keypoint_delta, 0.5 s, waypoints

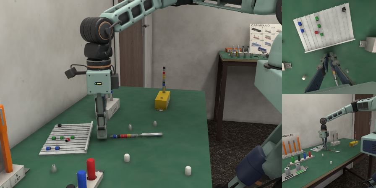R -112 315 681, 0 100 0, -9 0 100, 8. Base. Camera 340, 0 29 96, 100 0 0

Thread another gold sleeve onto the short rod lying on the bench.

R526503502499499509501499493 B500500500
